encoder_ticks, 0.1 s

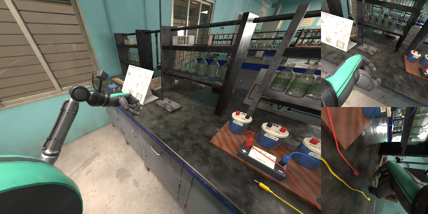R joints 73 87 -87 129 28 -103 59, 352 -473 81, -36 -61 -71, 86 -51 0, 15, tips 16 25 124, 15 68 126, 6 43 74, -10 40 66, -22 39 60. L joints 4 42 31 128 73 -83 46, 433 301 221, 17 -69 -70, -97 -25 1, 16, tips 15 -25 124, 15 -69 126, 6 -44 74, -10 -40 66, -22 -39 60. Torso joints 289. Base. Head 25 28. Camera 119 44 486, 76 37 -53, 42 -91 -3
2876,3036,1054,3512,2364,876,2716,15,16,25,124,15,68,126,6,43,74,-10,40,66,-22,39,60,2092,2524,2406,3506,2883,1105,2567,16,15,-25,124,15,-69,126,6,-44,74,-10,-40,66,-22,-39,60,289,0,0,2048,2332,2366

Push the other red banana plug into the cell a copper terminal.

2874,3043,1053,3510,2364,888,2715,16,15,25,124,15,68,126,6,43,74,-10,40,66,-21,39,59,2095,2527,2400,3514,2878,1106,2577,16,16,-25,124,16,-68,126,6,-44,74,-10,-41,66,-22,-39,59,289,0,16,2070,2331,2366
